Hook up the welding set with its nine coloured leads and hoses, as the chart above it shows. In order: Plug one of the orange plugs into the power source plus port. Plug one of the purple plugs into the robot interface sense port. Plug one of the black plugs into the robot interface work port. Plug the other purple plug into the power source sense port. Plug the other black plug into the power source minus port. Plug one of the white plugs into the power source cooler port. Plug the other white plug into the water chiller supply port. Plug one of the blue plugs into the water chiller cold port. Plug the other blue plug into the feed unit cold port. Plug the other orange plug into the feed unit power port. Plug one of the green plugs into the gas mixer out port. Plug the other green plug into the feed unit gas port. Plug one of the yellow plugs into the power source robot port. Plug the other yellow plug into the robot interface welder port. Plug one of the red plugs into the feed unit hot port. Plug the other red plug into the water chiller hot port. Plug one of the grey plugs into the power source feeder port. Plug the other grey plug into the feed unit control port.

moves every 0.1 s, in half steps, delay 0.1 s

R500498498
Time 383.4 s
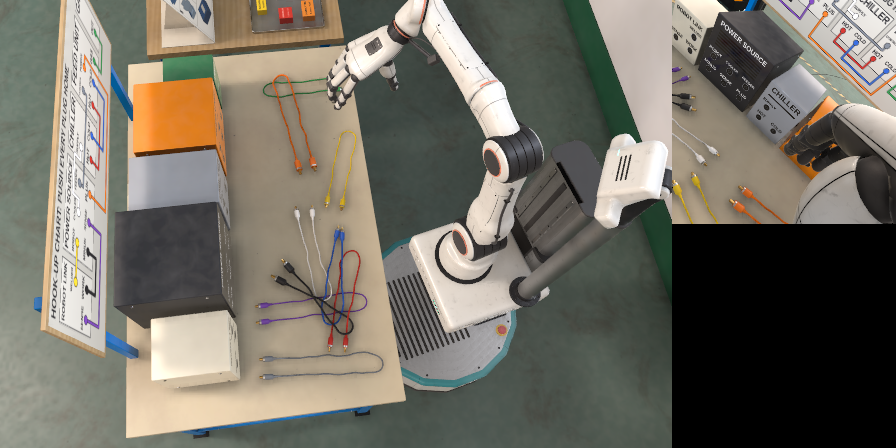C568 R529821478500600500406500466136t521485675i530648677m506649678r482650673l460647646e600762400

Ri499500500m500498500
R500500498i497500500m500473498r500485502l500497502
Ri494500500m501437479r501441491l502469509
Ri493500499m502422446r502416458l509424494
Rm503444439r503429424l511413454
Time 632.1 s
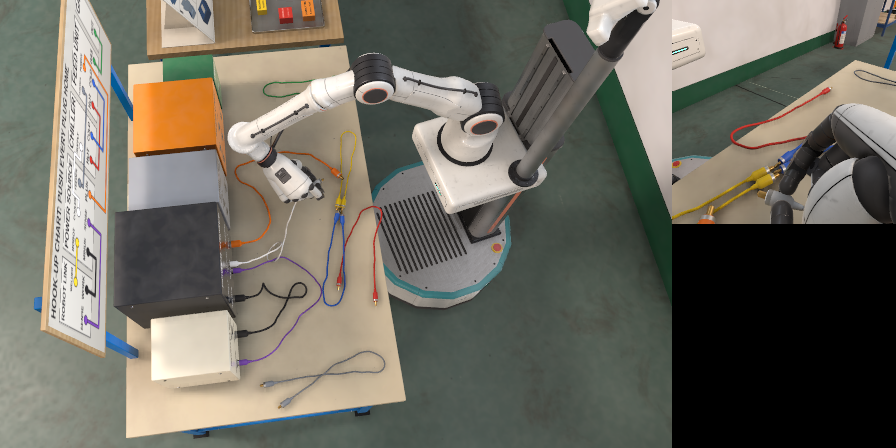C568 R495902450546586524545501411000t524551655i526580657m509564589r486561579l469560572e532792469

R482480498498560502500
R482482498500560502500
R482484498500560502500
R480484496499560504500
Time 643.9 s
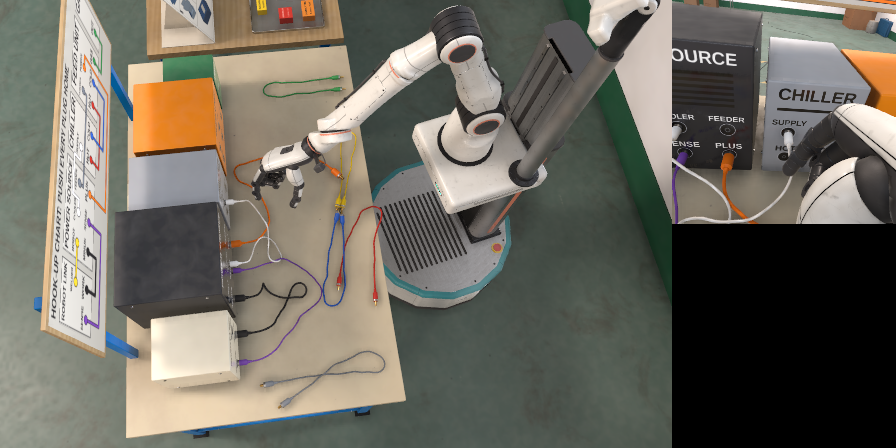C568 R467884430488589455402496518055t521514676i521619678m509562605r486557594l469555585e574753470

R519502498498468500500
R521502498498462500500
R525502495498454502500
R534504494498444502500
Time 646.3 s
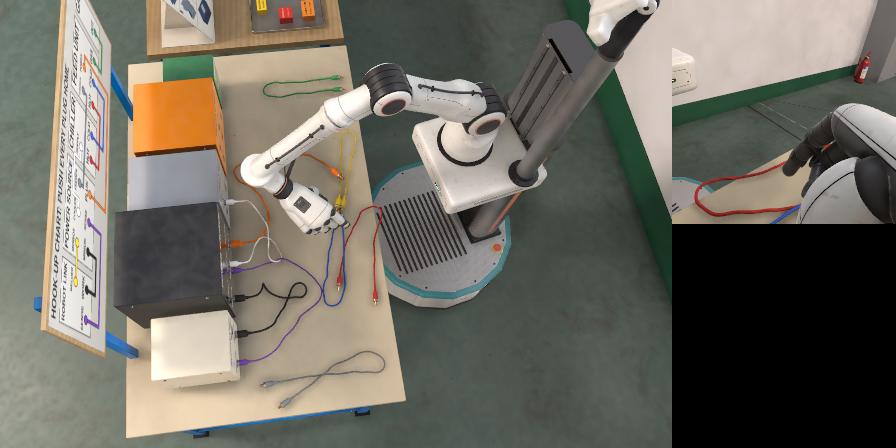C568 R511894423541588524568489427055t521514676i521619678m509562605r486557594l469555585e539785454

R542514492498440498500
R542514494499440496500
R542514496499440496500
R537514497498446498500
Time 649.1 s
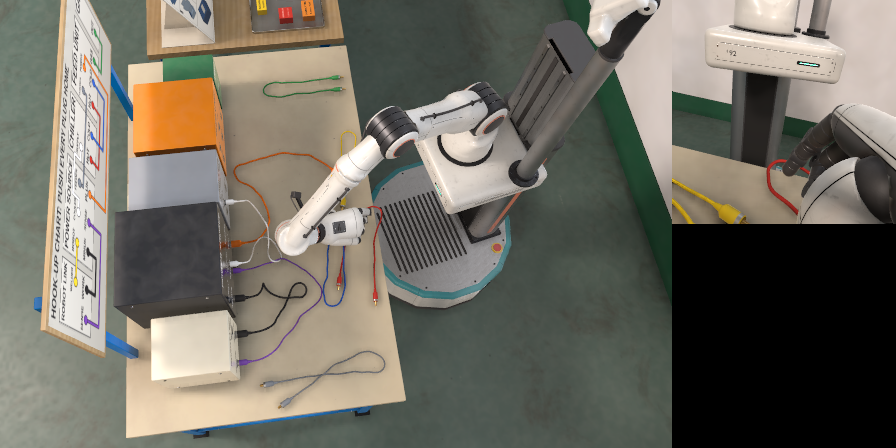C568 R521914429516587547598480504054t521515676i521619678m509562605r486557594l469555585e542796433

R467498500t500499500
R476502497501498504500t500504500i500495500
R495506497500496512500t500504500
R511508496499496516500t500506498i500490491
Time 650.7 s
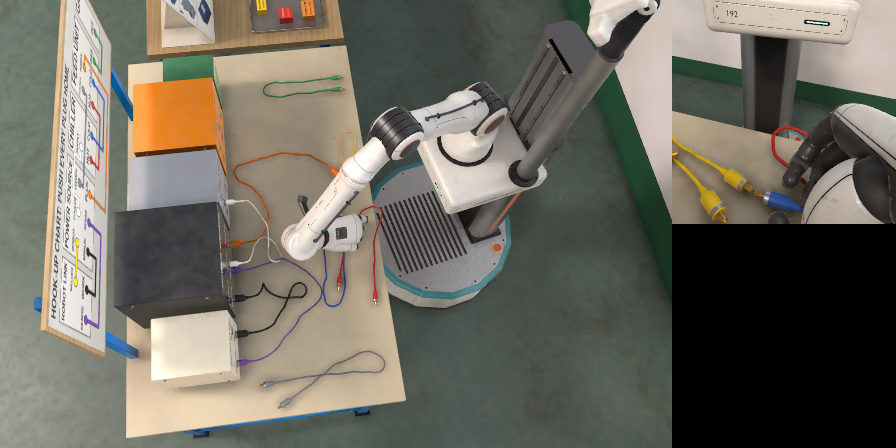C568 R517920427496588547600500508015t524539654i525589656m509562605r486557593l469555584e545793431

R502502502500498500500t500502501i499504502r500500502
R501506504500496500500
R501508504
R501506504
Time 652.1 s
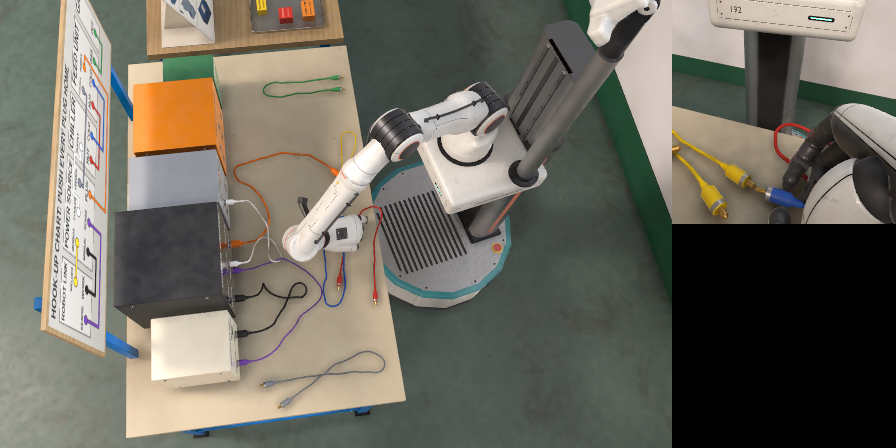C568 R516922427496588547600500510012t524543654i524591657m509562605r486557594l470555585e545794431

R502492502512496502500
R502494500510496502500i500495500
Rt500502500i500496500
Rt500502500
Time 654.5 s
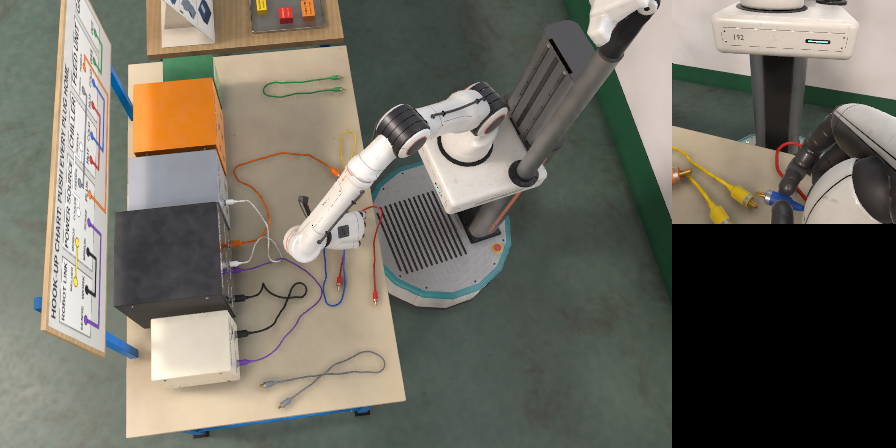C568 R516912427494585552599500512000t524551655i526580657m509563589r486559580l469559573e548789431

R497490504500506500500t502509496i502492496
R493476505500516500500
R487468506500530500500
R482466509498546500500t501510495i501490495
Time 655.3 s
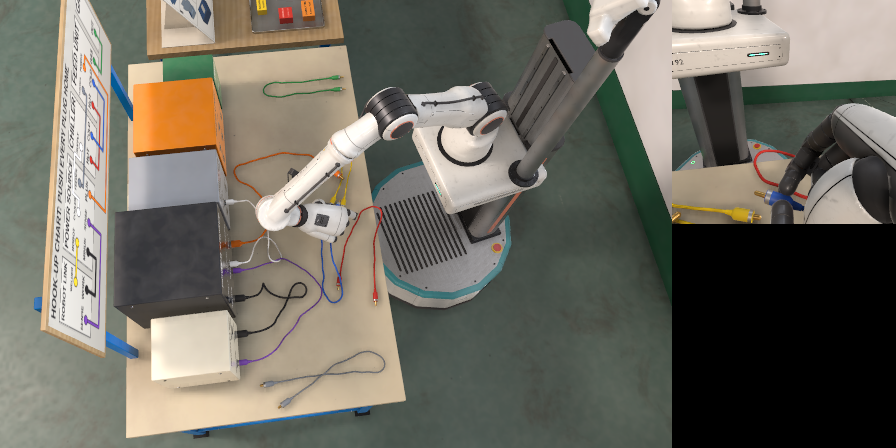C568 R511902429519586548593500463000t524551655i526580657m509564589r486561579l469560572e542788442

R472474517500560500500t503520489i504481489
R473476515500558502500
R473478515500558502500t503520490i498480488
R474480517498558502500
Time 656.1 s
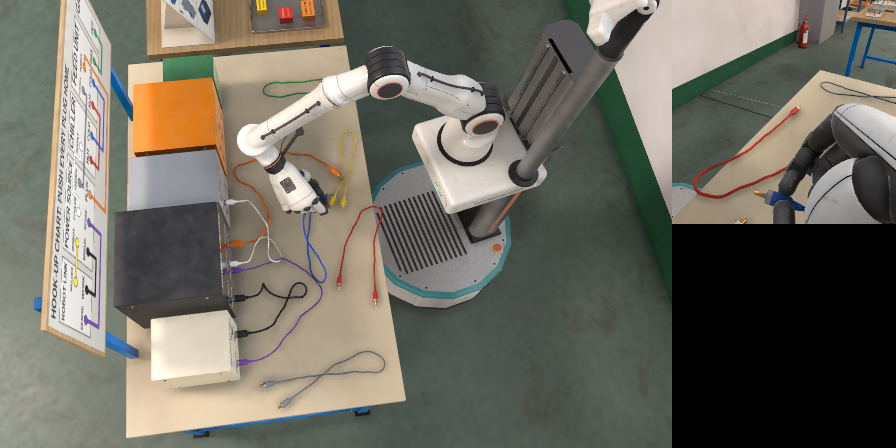C568 R501893434549586515529500404000t522552655i525580658m509564589r486561579l469560572e539782465

R476486518500558502500
R476488518500558502500
R476490516500556502500
R476490516502558502500
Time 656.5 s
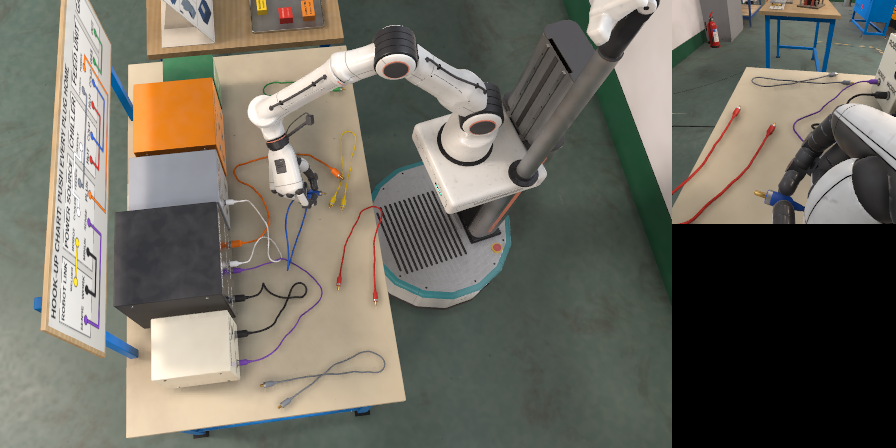C568 R495890437550586493485500401000t523552655i526580658m509564589r486561579l469560572e543775475

R478492516502558502500
R478494518501558504500
R478496516501558504500
R479496514502558502500
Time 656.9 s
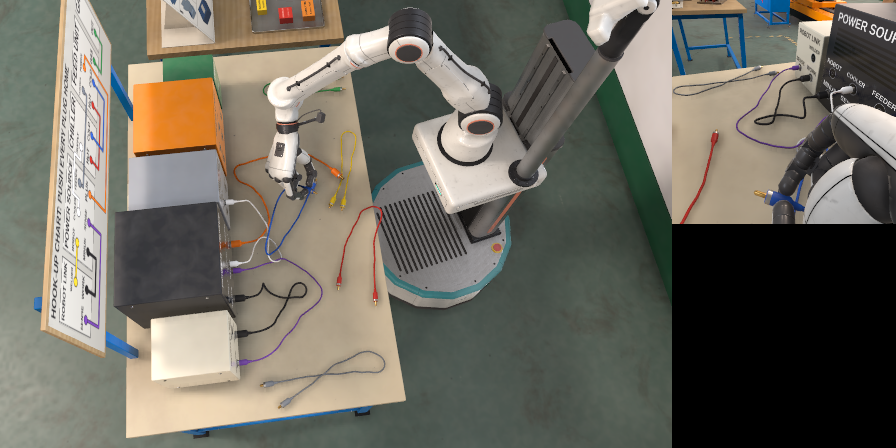C568 R489889440542586472444501417000t523551655i526580658m509564589r486561579l469560572e551767481

R479498514502558502500
R477500514502558502500
R477500512504556503500
R477502512504558503500
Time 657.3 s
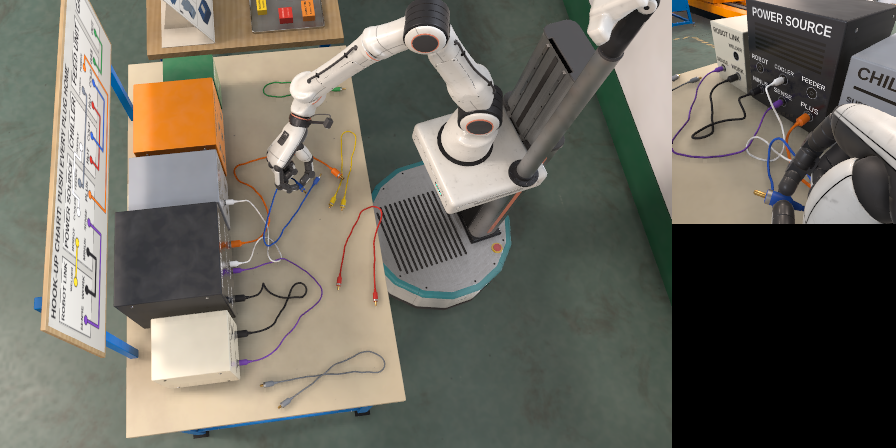C568 R483889442526587457414501449000t523552655i526580658m509564589r486561579l469560572e560761482

R480504510504558503500
R478506510504558503500t506521489
R478506508504554503500
R482506507504548503500
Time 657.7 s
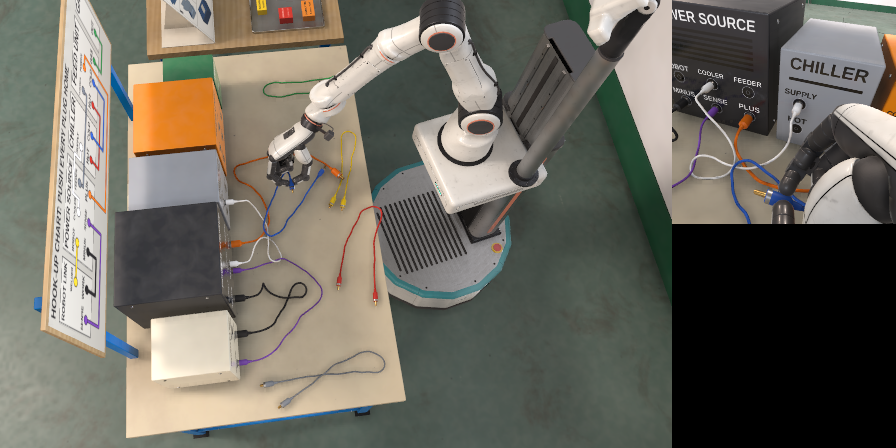C568 R476890445505587451400501491000t523552655i526580658m509564589r486561579l469560572e568756480

R485506505502542502500
R485506505502536500500
R485506505504534501500
R487504502504530501500
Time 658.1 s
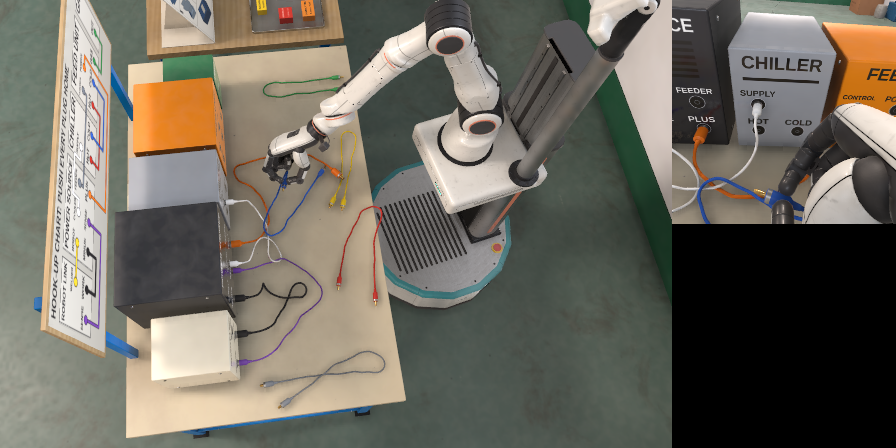C568 R472892447491587452402501521000t524552655i526580658m509564589r486561579l469560572e571754476

R489504502502526500500
R487506502502524502500
R489506504504524503500
R489506504504526501500
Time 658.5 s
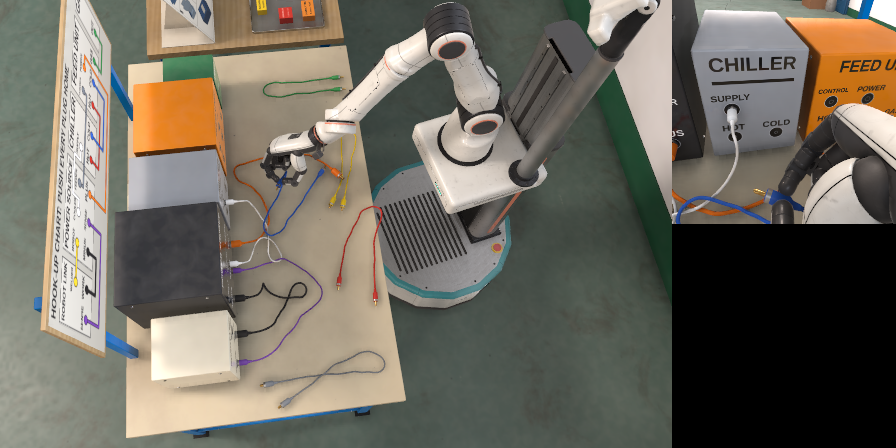C568 R469894447481587455408501540000t524552655i526580658m509564589r486561579l469560572e571754473

R489506504502526500500
R487506502502524500500
R487508504502526500500
R485508503504528501500
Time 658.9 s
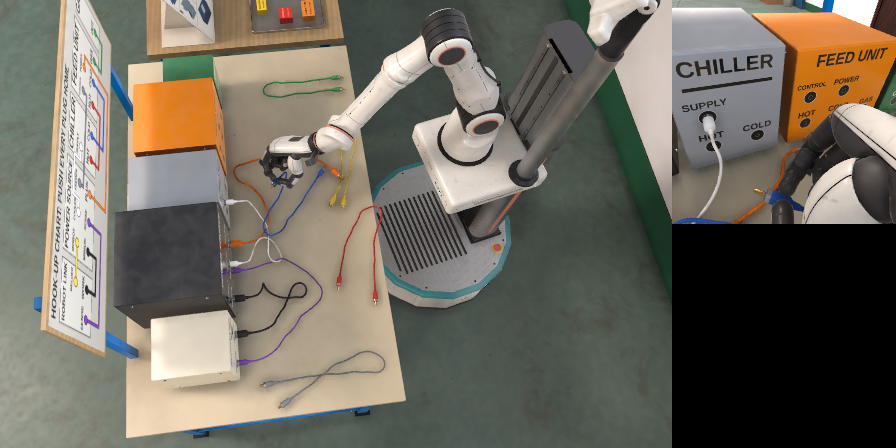C568 R466895448473588460418501557000t524552655i526579658m509564589r486561579l469560572e569755470

R483510503504532501500
R483512503502534500500
R481516504502538500500
R477516504504542501500
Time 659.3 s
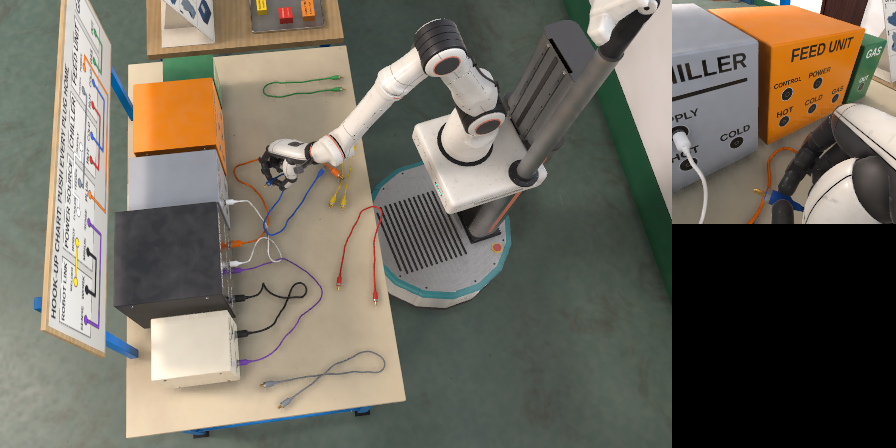C568 R461898450464588468434501575000t524552655i526579658m509564589r486561579l469560572e566758465

R473518503504544499500
R467522502502550498500
R471522500502544498500
hold
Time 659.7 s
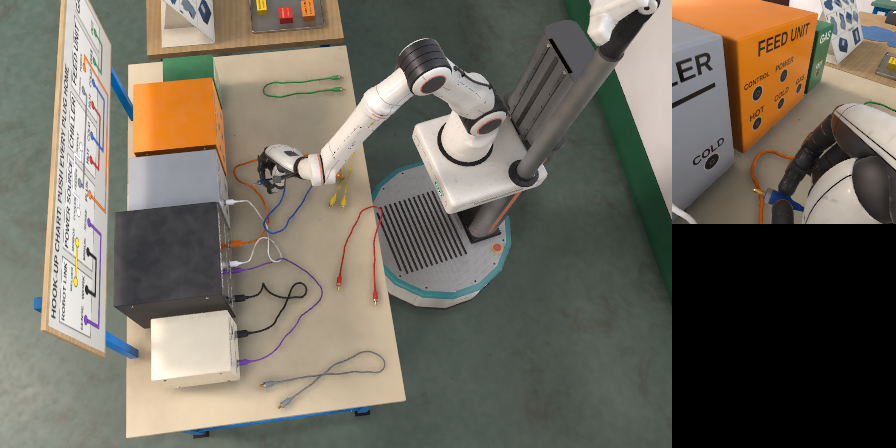C568 R454902451456588482464501593000t524552655i526579658m509564589r486561579l469560572e558764457

R498500500502504500500
Rt505519490i504482488
Rt504515493i503486491m500500499r499501499l500500499
R490506500502508500500t504510495i502490493m500500498r499501498
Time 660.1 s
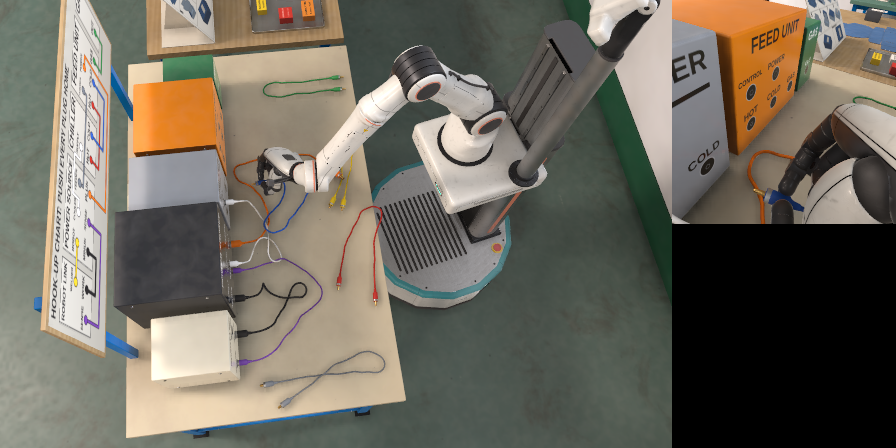C568 R454903451456588485469501595000t524552655i526579658m509564589r486561579l469560572e555767454

R471518502500526500500i502491494m500500499
R457528500500532500500i502490494r500500499
R451528498500520500500t503513494i502488493m500500501r500500501l501500501
R461520500t503515493i503486492
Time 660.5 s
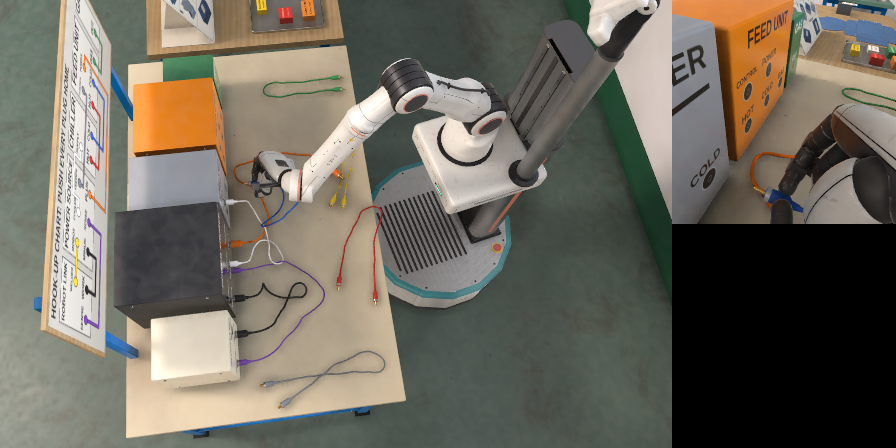C568 R446908451454589493485501599000t525551655i526580657m509564587r485561578l468560571e549774451

R483506503t503517492i503484491m500500501
Rt504519491i504482490
R502496500i504483490
Rt503514493i503487492m500500499r500501499l500500499
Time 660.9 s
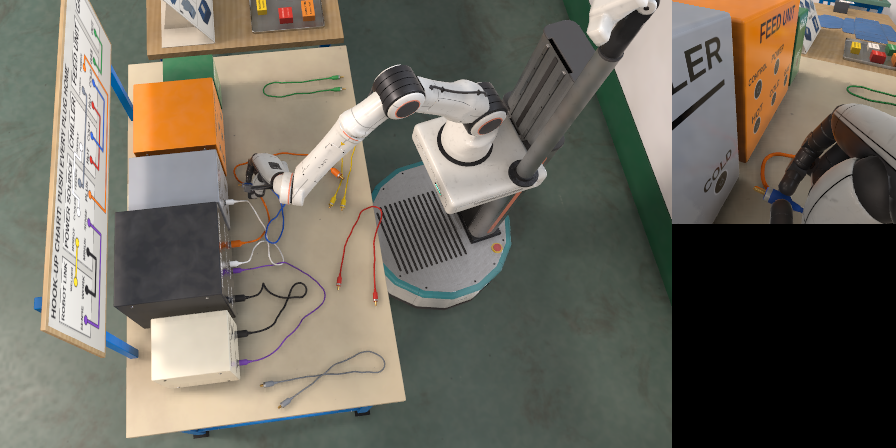C568 R443910452454589493486500599000t525552655i526579657m509564588r485561579l468560572e545779450

R500498500t502509495i501490494r500501498
R490498498502498492500r500500499
R480498496503496484500m500500501l501500500
R474498497504496480500t502512494i502489494l501500501
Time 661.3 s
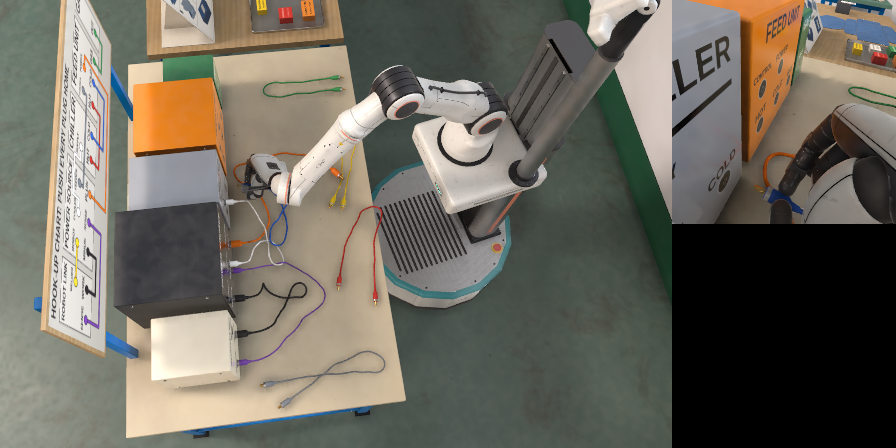C568 R441910451457590493485500599000t525551655i526579657m509564587r486562578l468560571e545779450

R474500497504498480500t502514493i502487493r500500501
R474498497502498488500t503516492i503486492
R474498497t503518491i504484491
R478498498t503520489i504482489
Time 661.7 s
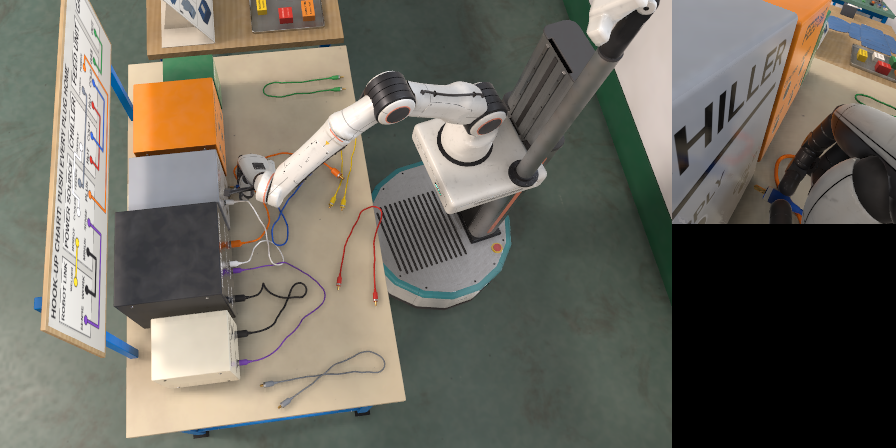C568 R435910451468595495484500599000t526551655i526579657m509564589r486561579l468560572e541784450

R484498497t502520490
R492498498i498481488
Rt505521489
R498498502
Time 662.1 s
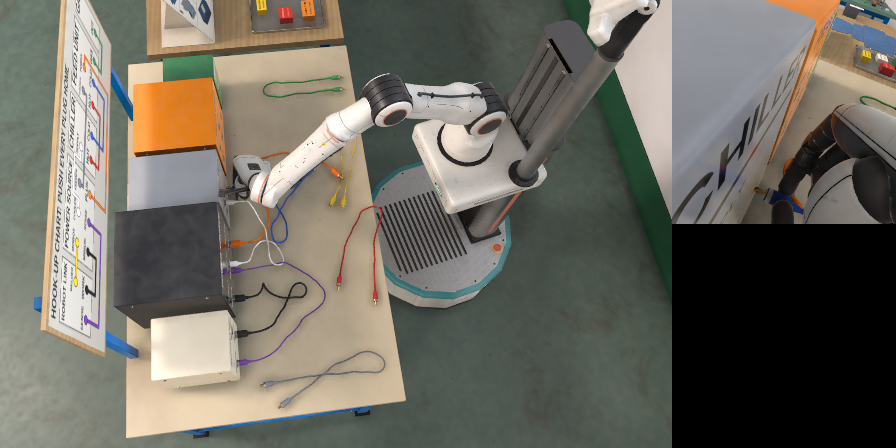C568 R433910450468595495483500599000t524551655i526579657m509564589r486561579l468560572e539787450

hold
hold
R504496501
R510496502
hold
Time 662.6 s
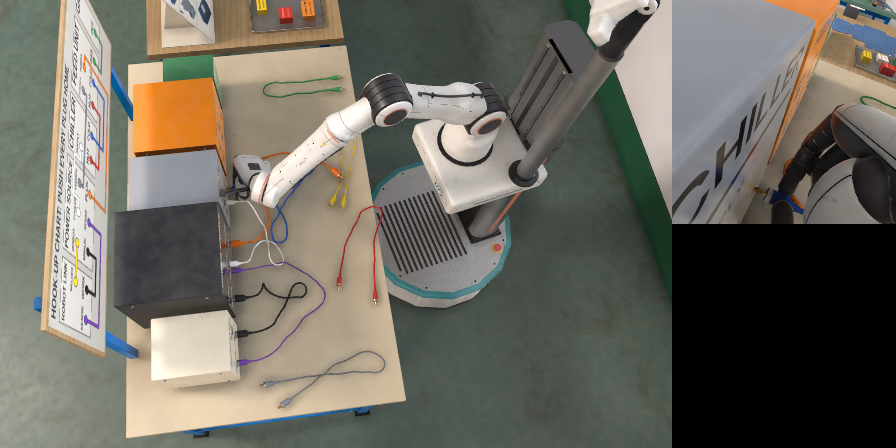C568 R433910450468594495483500599000t525551655i526579657m509564589r486561579l468560572e539786450

Rt503518491i503484491r500500499
Rt503513493i502488493m500500499r499501498l500500499
Rt503510495i502491495
Rr500500499l501500500
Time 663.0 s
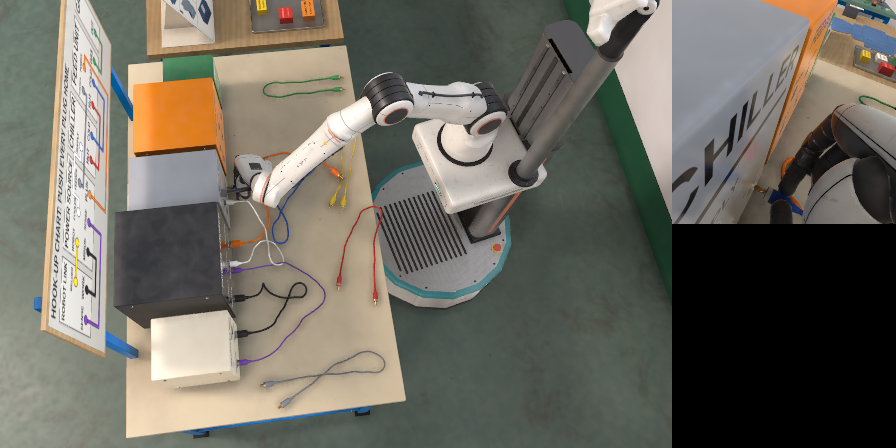C568 R434910450468594495483500599000t525551655i526579657m509564588r485562578l468560571e540786450

R502498502498494498500
R499498504499488496500
R495498503
R492498500
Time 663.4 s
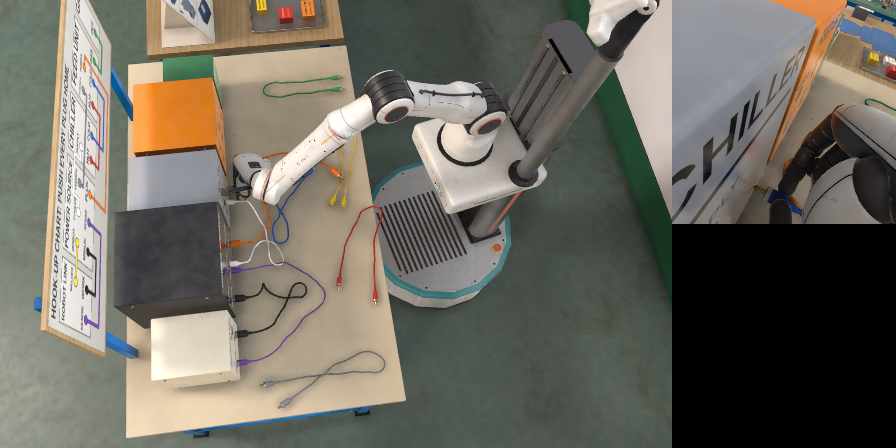C568 R434910450470595493478500598000t526551655i526579657m509564588r486562578l469560571e540785451

R494498499
Rt501512494i501490494m500500501r500500501
Rt501514493i502488493
Rt502516492i503486492
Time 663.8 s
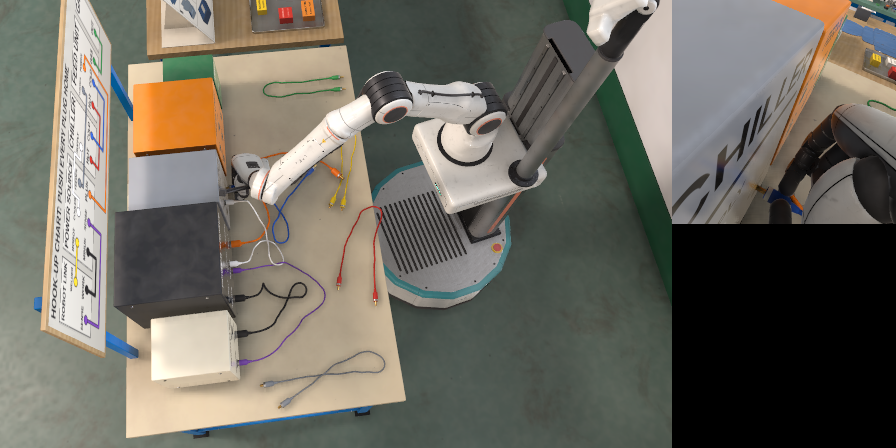C568 R432910450470595493478501598000t526551655i526579657m509564588r486562579l469560571e540786451

Rt502518491i503484491
R498496500t502520489i504482489
R493496496500498500500t502521488i504481488
R489496496
R489496494
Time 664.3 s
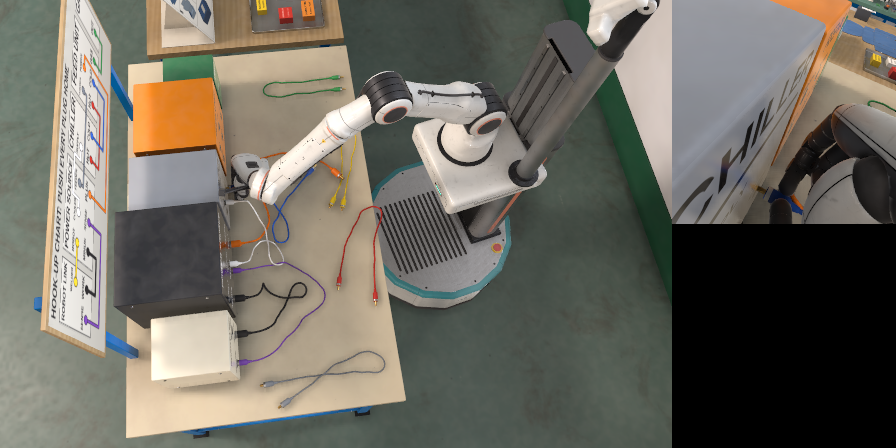C568 R432910450470595493478500598000t526552655i526580657m509564589r486562579l469560572e539786451

R489496494i504480488
R487496491
R485496493
R483496493
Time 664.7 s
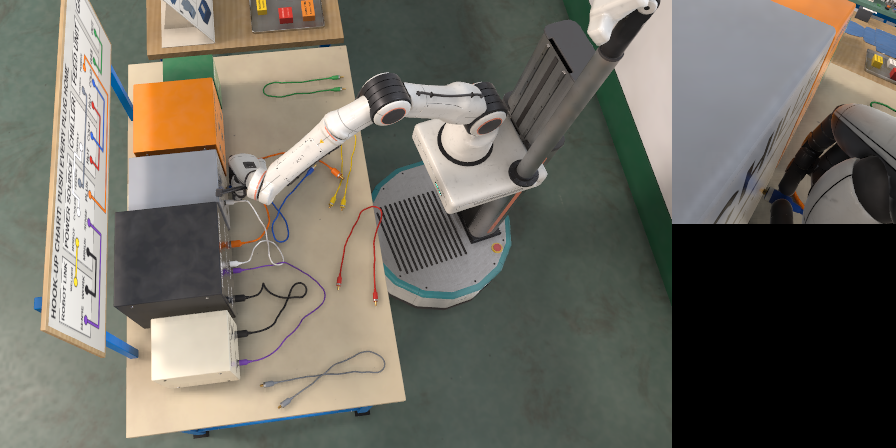C568 R430910450470595493478500598000t525552655i526580657m509564589r486562579l469560572e538788451

R485496493
hold
hold
R495494495t503518490i504481489
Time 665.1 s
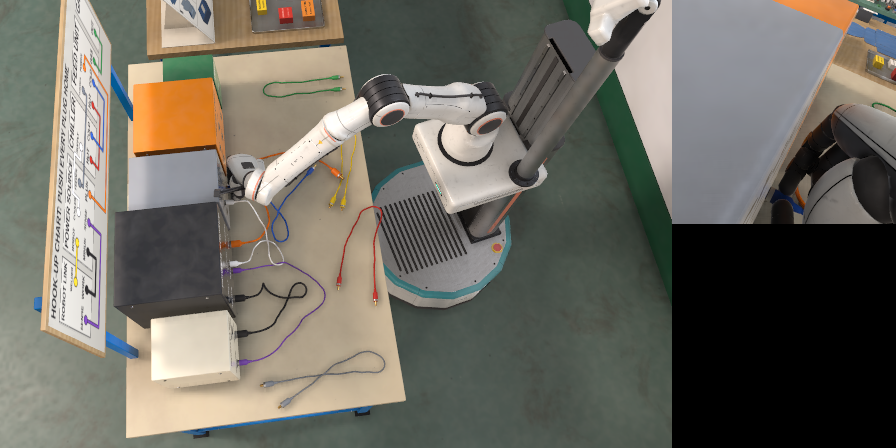C568 R429910450470595493478500598000t524552655i526580658m509564589r486562579l469560572e538789451

R499494496t501508496i502491496
R507494497500494498500t500499500i500499500
R513496498501492494500i500501500
R512504500501494494500t500498500i500502500
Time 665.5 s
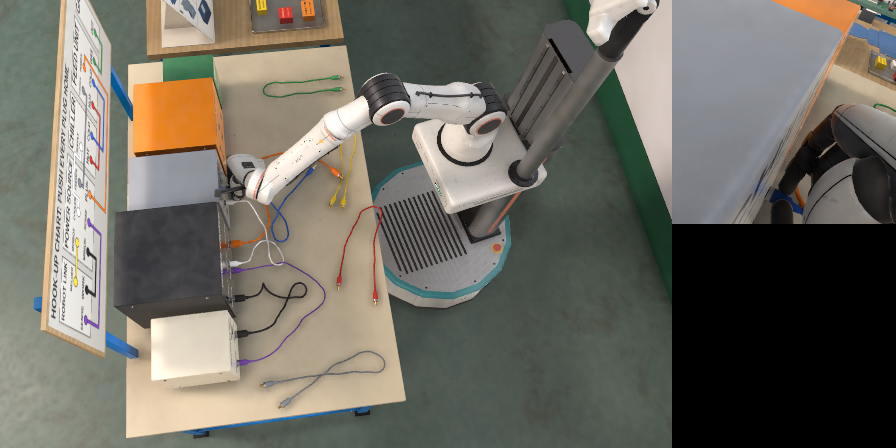C568 R430910449471595492476501597000t524551655i525581658m509564589r486562579l469560572e538788451

R507512504t500497500i500502499
R505512505t500495500i500503499
Rt500492501i499508499m500498507r500497504l501498505
Rt500493500m500497510r500498504l501495506
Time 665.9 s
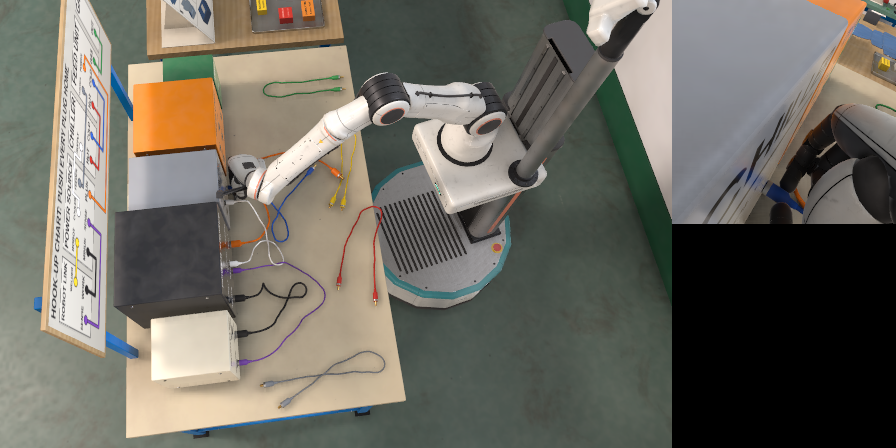C568 R431912450473596492474501597006t524548655i525585657m509564589r486561579l469560572e538787451

Rt500503499i500499499m499498515r500496514l501496512
R500498500t501509497i501492498m499500510r500498510l501498508
Rt500506500i500498500m500500506r500499508l501500506
Rt500499500i500499500
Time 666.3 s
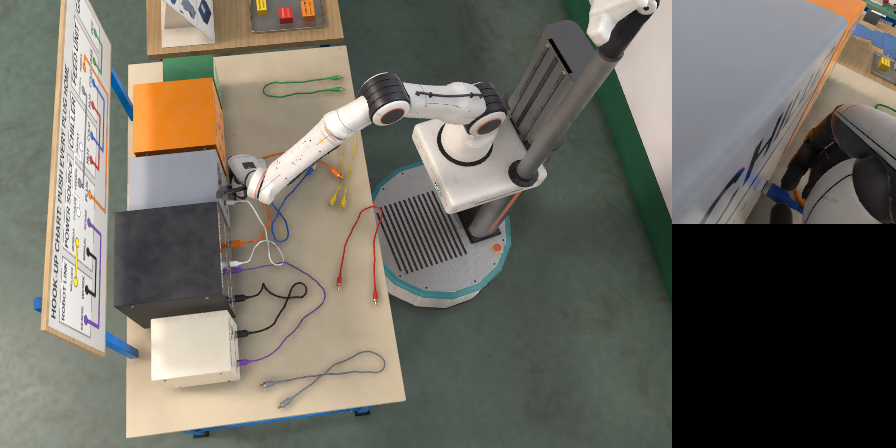C568 R431912450473596492474501597002t525549654i525585656m509562604r486557592l470555583e538788451

Rt500504498i500496498m500500499r500500499l500501499
Rt501510495i502489495m500500496r500500496l501500496
Rt502515493i503486493m500500495l501501496
Rt501508497i501492497m500500495r500500496l501501496
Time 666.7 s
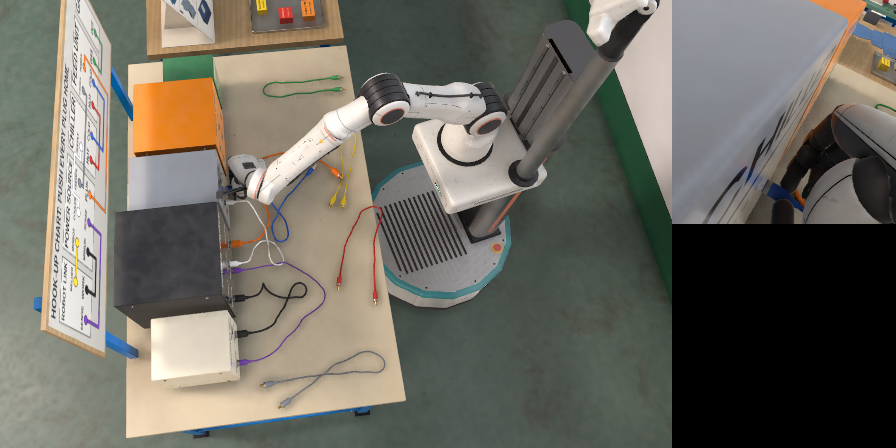C568 R431912450473596492474501597000t525552653i526582655m509561602r486557591l470556582e538788451

Rm500500495r500500496l501501496
Rt501507498i501494498m500500496r500500496
Rt501508497i501493497m500500496r500501496l500501497
Rt501513494i502488494m500500496r499501496l500501497
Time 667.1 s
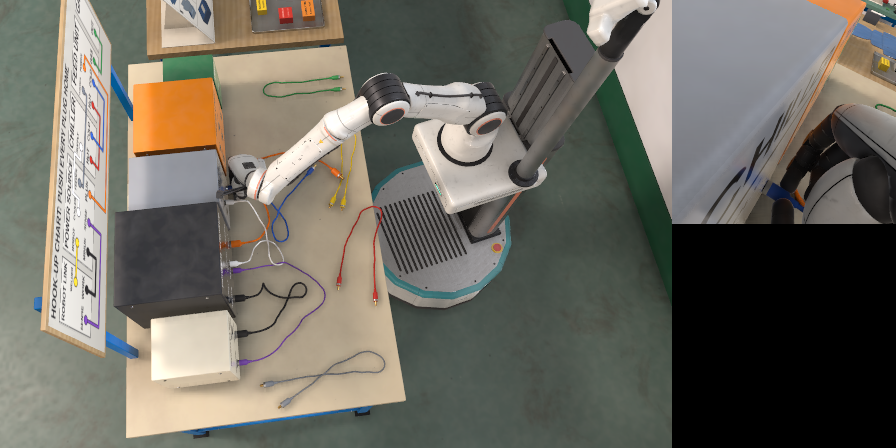C568 R431912450473596492474501597000t525552653i526582655m509561596r486557586l470557577e538788451

R502498502t502513494m500500496r499501496l500501497
Rt502515493i503486493m500501496r499501497l500501497
Rr500502498
Rm500502498r500502498l500501498
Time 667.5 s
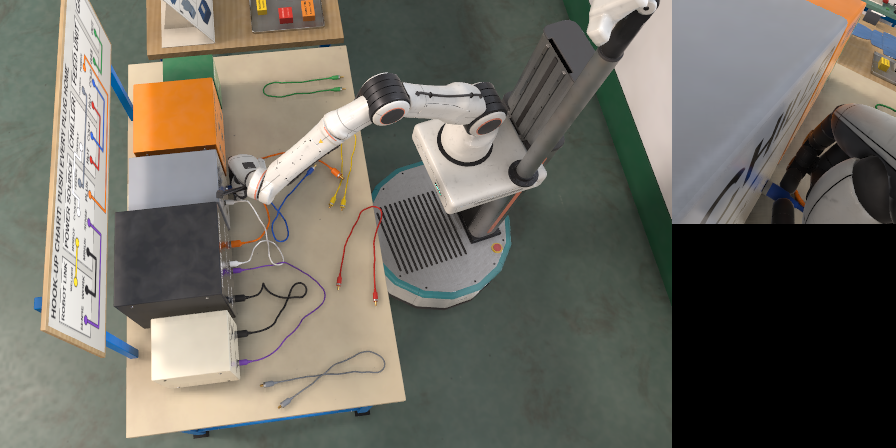C568 R431912450473596492474501597000t524553653i526582655m509562591r486558581l469558574e538788451

Rl500501499
Rt502516492i502484492m500501499r499502498
R502498498499504504500t502517491i502483491
R502500498498506508500t503518491i503483491
R499500496
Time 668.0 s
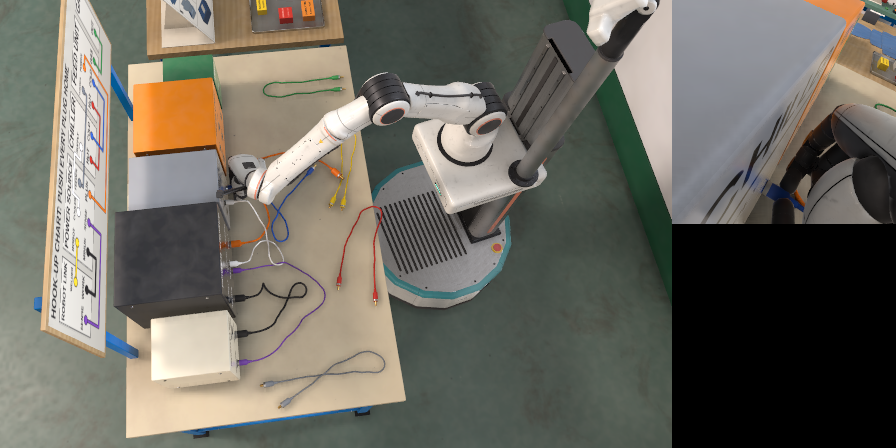C568 R431911450472596492476501597000t524553653i526581655m509564589r485561579l469559572e538788451

R495498495500502502500
R493498495
R489498494
R487496493
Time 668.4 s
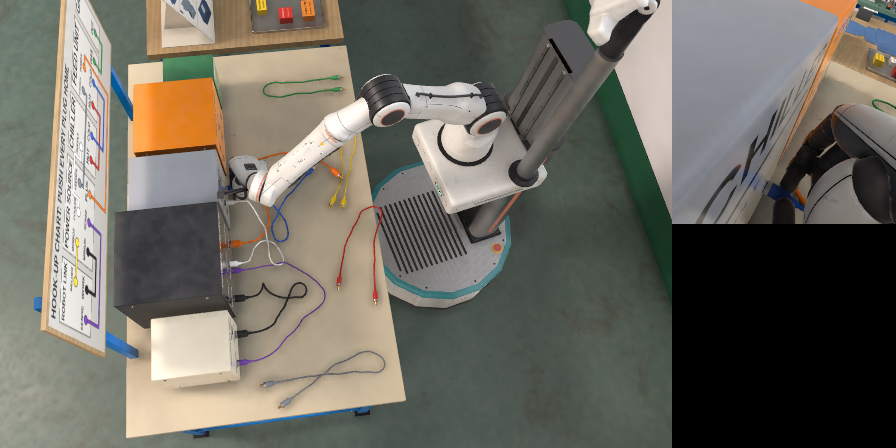C568 R431912449470595493478500598000t524553653i526582655m509564589r485561579l469559572e538788450

R485496491
R485498491
R502500500
R502498500
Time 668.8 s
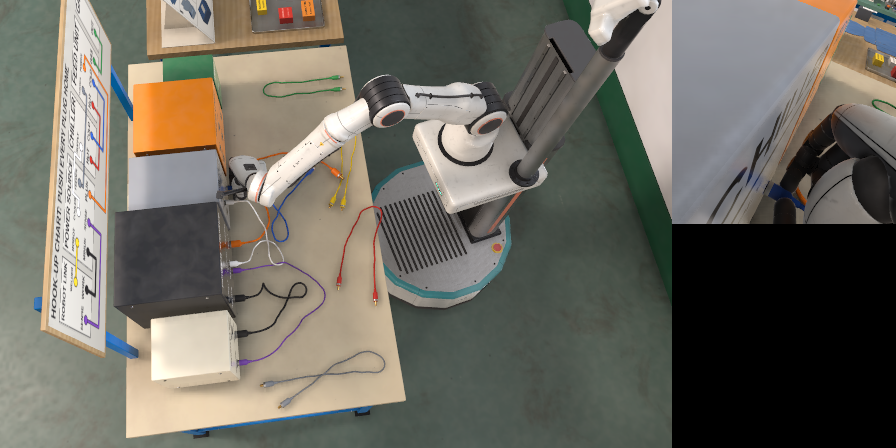C568 R430912449469595493478500598000t523554653i526582655m509564589r485561579l469559572e538789450

hold
hold
hold
hold
R501498496t501510496i502490496
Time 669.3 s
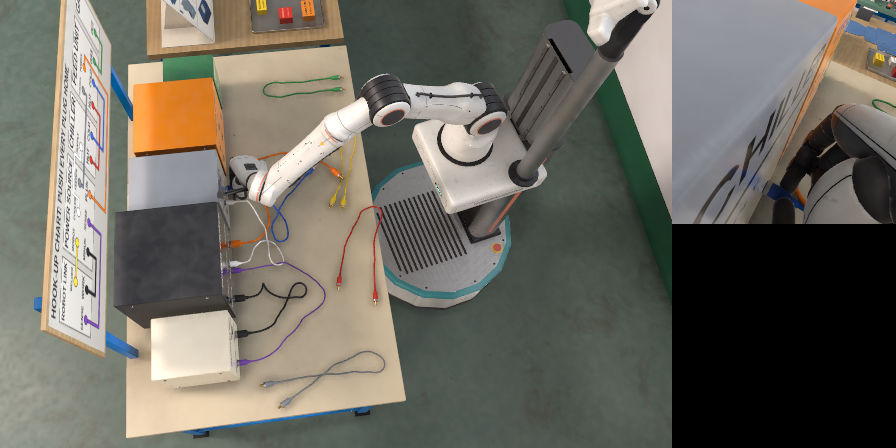C568 R431912449469595493478500598000t524553653i526582655m509564589r485561579l469559572e538788450

Rt500501500i500499500
R502498498t500499500i500501500
Rt500498500
Rt500498499i500501499
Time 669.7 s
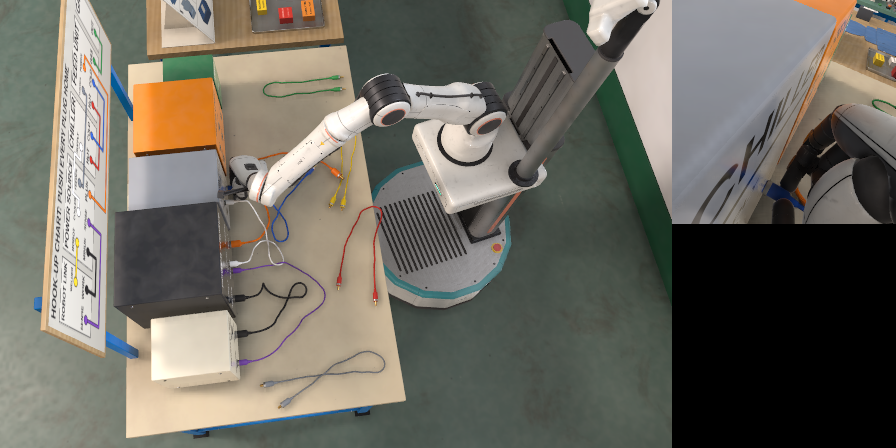C568 R431911449469595493478500598001t524552654i525584656m509564589r485561579l469559572e538788450

R504496501t500497499i500501499
R506490501t500493500i499506500m500499505r500499502l500499502
R510482502t500493501i499507500m500498510r500497509l501497507
R520478504498504508500i499505501m500497511r500499507l501498505
R527476507496508518500m500500509r500499504l501498508
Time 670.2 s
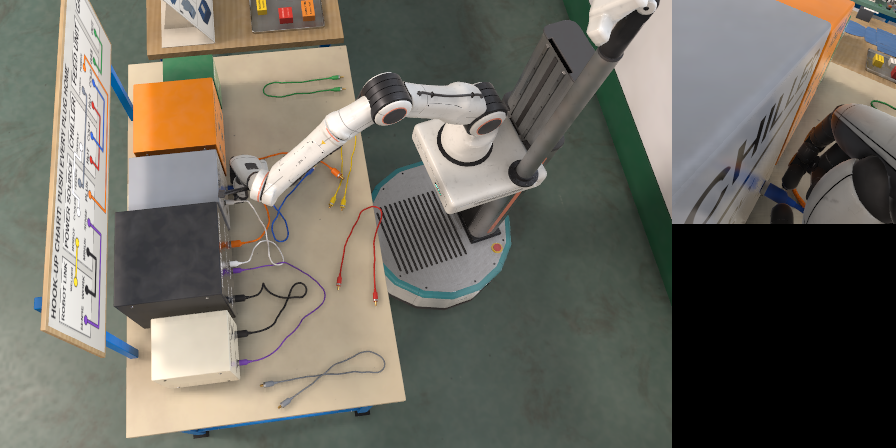C568 R432910449469595493478500597009t524546653i525590656m509562594r486559582l468558575e540786451

R529476508496510522500t501499501m500500506r501497505l501499506
R527476507496510520500i500499500m500501504r501497505
R529478508498508512500r500499506
R531480508r500500502l501500501
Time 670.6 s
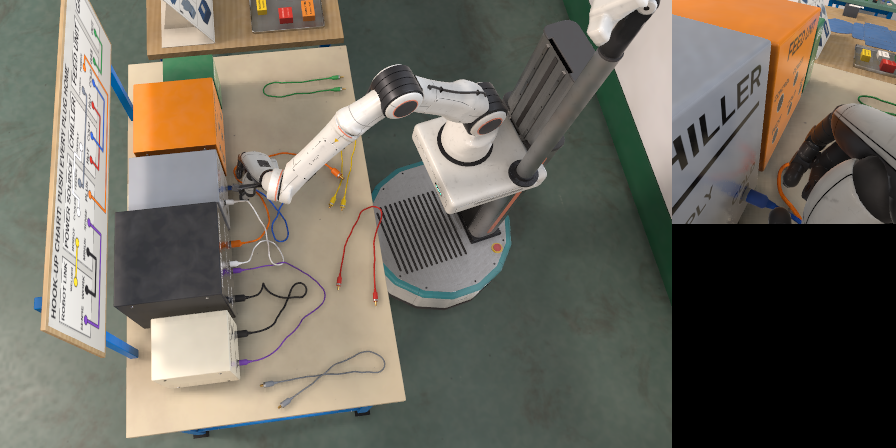C568 R437905450456589492484501599012t524543655i524591657m509561604r486556590l469556583e545779451

R521488506m499500501r500501502
R508494502502500500500r500501501
R502500500l500500501
hold
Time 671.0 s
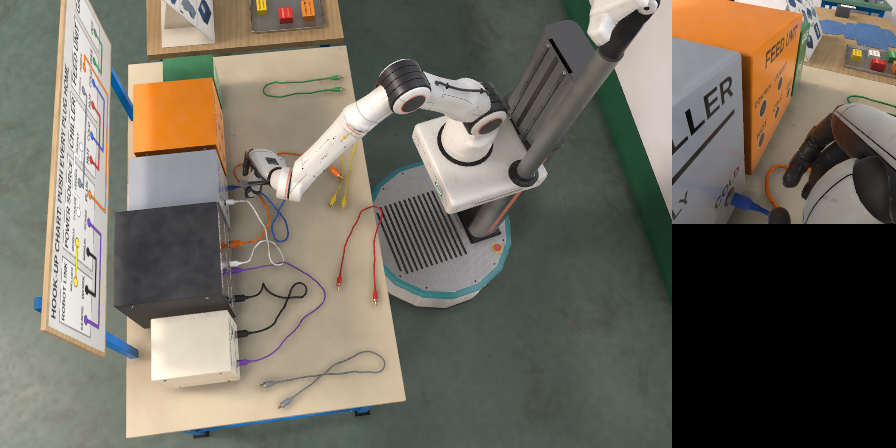C568 R441902451454588493486500599012t525543655i525591656m509562605r486557593l470556584e548775451

R504498503
R517490505500490500500
R533484511500478500500
R542482514498464500500
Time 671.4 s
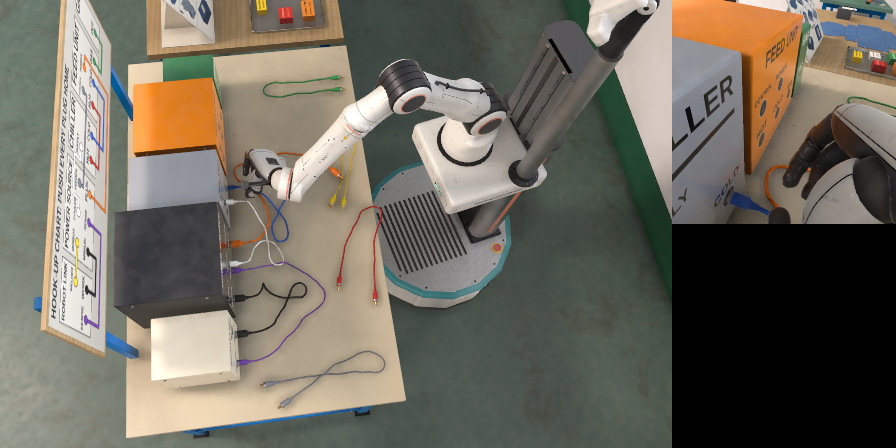C568 R442902451454589492483500599012t525543655i525591656m508561605r486557594l470556585e549774452

R544486515498454500500
R542490514500452500500
R538492514500456500500
R535494511498460500500
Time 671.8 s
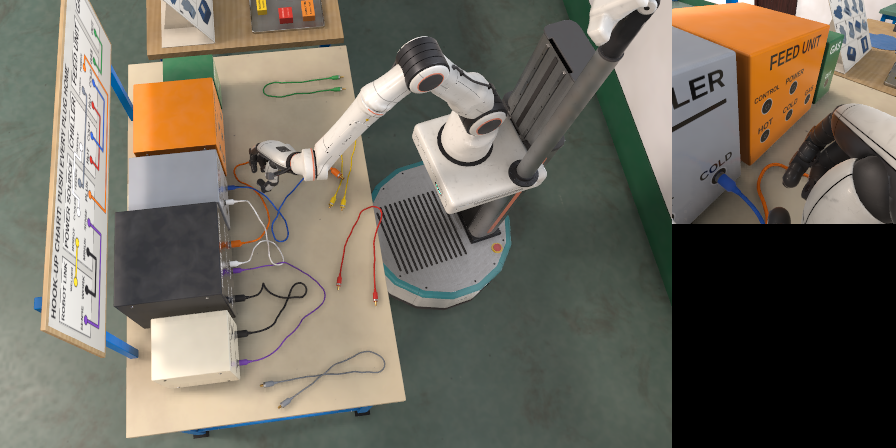C568 R451899453459589479453499588012t525543655i525591656m508561605r486557594l470556585e558764460

R531494510498462500500
R527496509498466500500
R523496509498470500500
R519496506498472502500
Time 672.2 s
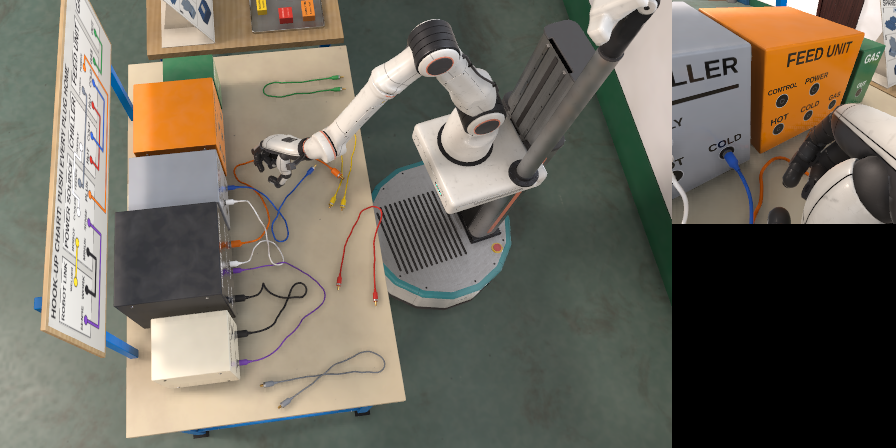C568 R458898454467589468430500572012t525543655i525591656m508561605r486557594l470556585e563759467

R517496505498472502500
R517496505498474500500
R517496505498474500500
R515496505498474502500
